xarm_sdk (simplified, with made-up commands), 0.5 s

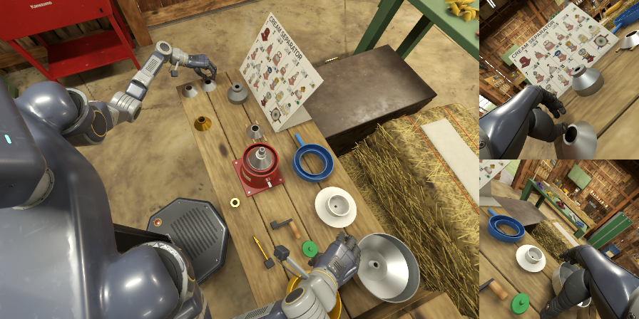R 423 -400 216, 25 0 -97, 97 0 25, 96, tips 15 -12 123, 21 106 124, 4 106 125, -13 107 122, -28 104 102. L 588 460 56, 32 -18 -93, -81 46 -37, 14, tips 14 -32 125, 24 -61 126, 6 -61 125, -10 -40 66, -22 -39 59. Base. Camera 229 -263 864, 23 32 -92, 80 -60 -1
right.set_servo_cartesian([422.7, -399.7, 215.9, 165.2, 0.2, 90.0])
right.set_gripper_position(850)
right.move_thumb(15.0, -12.0, 123.1)
right.move_index(21.1, 105.6, 124.2)
right.move_middle(4.0, 106.3, 125.3)
right.move_ring(-12.5, 106.7, 121.6)
right.move_little(-28.1, 104.4, 102.2)
left.set_servo_cartesian([588.1, 460.4, 56.5, -158.2, 0.0, -119.7])
left.set_gripper_position(120)
left.move_thumb(14.5, -32.4, 124.8)
left.move_index(23.6, -61.2, 125.6)
left.move_middle(5.8, -60.8, 124.7)
left.move_ring(-9.9, -40.0, 66.0)
left.move_little(-21.7, -38.9, 59.3)
base.move(0.0, 0.0, 0.0)

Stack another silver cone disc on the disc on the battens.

right.set_servo_cartesian([422.9, -399.5, 215.9, 165.3, 0.2, 90.0])
left.set_servo_cartesian([587.7, 459.9, 26.6, -158.0, 0.1, -120.1])
left.set_gripper_position(115)
left.move_thumb(14.6, -33.3, 124.3)
left.move_index(23.6, -60.8, 125.6)
left.move_middle(5.8, -60.0, 124.8)
left.move_ring(-9.9, -40.1, 66.0)
left.move_little(-21.5, -38.8, 59.3)
